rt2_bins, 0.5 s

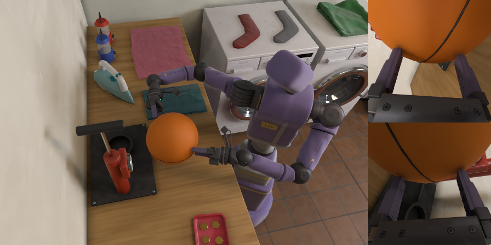R 218 -467 1012, 85 46 -25, 35 -13 93, 68. L 304 -270 998, 14 -98 -12, -38 6 -92, 68. Camera 834 -152 1904, -57 -19 -80, -34 94 2

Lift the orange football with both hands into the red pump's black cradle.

0 101 84 94 117 132 111 0 103 83 90 127 129 133 0
